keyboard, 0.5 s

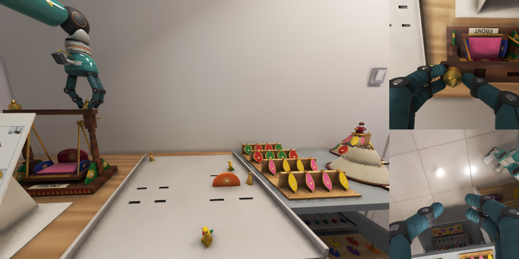R 466 -41 -207, 0 100 2, -100 0 9, 29, tips 0 -24 145, 12 23 146, -12 23 147. L -356 1 438, 0 100 0, -100 0 -2, 21, tips 0 19 145, 12 -19 146, -12 -19 146. Base. Head 46 11. Camera 286, 0 20 98, 100 0 0

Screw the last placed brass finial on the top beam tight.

L> d1 w2 e58 x20 thumb 0 -18 -8 index 0 14 -6 middle 0 13 -5
